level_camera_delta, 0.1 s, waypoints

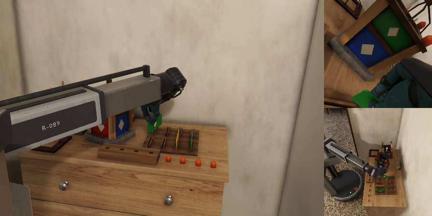R -30 448 1136, 10 98 20, -83 -3 55, 0, tips 15 40 122, 23 54 121, 6 54 123, -8 28 66, -17 31 57. Base. Camera 1492, 1 33 95, 100 -3 0

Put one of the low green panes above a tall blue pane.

R500490520504517501500t501512495i500496499m500493497r500500498l500501500 B500500500
